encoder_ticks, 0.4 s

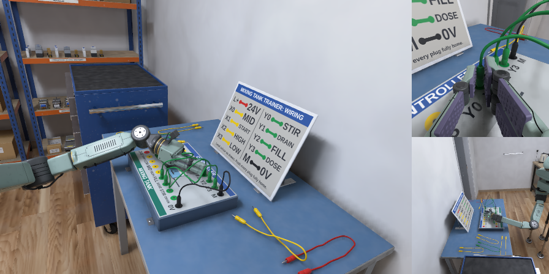R joints -49 60 69 87 66 51 54, 865 -139 80, 34 -91 -23, -93 -36 2, 11. Torso joints 581. Base. Camera 302 -663 560, 67 61 -43, 69 -72 6
1486,2731,2835,3044,2796,2629,2661,11,581,0,0,2048

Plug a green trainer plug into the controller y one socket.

1487,2732,2831,3041,2791,2634,2662,25,581,0,0,2048
